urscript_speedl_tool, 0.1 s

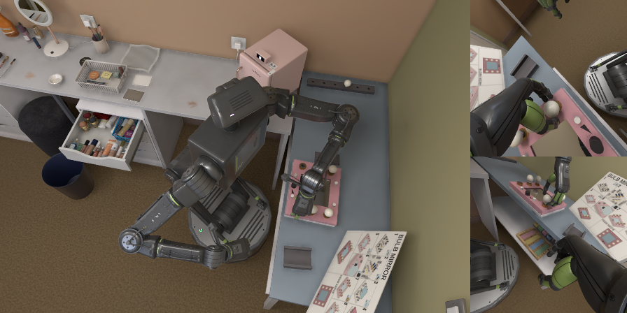R 15 1376 359, -3 96 27, 97 -3 22, 26, tips 15 18 124, 15 75 126, 6 43 74, -10 40 66, -21 39 59. L 270 1357 519, 12 93 34, 31 -36 88, 43, tips 15 -17 124, 23 -76 126, 6 -76 126, -10 -41 66, -22 -39 59. Base. Camera 1441, 0 87 49, 100 0 0

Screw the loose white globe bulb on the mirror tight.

speedl(in_tool([0.000, 0.000, 0.000, 0.00, 0.00, 0.00]), a=5) # right
rq_move(185) # right
set_thumb([0.000, 0.000, 0.000]) # right
set_index([0.000, 0.000, 0.000]) # right
set_middle([0.000, 0.000, 0.000]) # right
set_ring([0.000, 0.000, 0.000]) # right
set_little([0.000, 0.000, 0.000]) # right
speedl(in_tool([-0.003, -0.008, -0.004, 0.02, 0.69, -1.83]), a=5) # left
rq_move(139) # left
set_thumb([0.000, 0.000, 0.000]) # left
set_index([0.000, 0.000, 0.000]) # left
set_middle([0.000, 0.000, 0.000]) # left
set_ring([0.000, 0.000, 0.000]) # left
set_little([0.000, 0.000, 0.000]) # left
set_base([0.000, 0.000, 0.00])
